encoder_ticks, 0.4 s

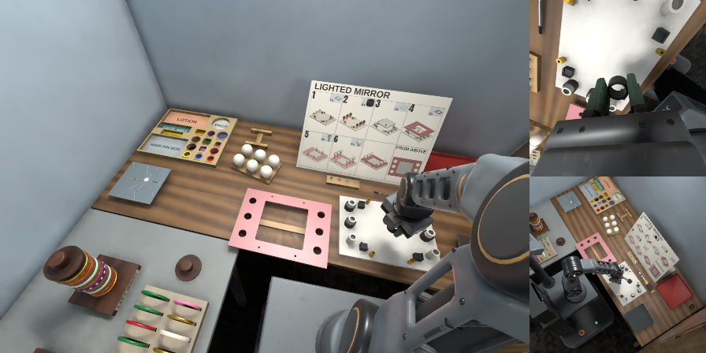R joints 15 3 140 -14 29 51, 356 -105 888, 12 -16 -98, -81 -58 -1, 29. Torso joints 442. Base. Head 11 52. Camera 13 181 1463, 60 12 -79, 19 -98 0
2223,2077,3639,1885,2381,2630,29,442,0,0,2048,2176,2644

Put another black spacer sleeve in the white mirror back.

2447,2152,3573,1902,2357,2495,25,442,0,0,2048,2176,2644
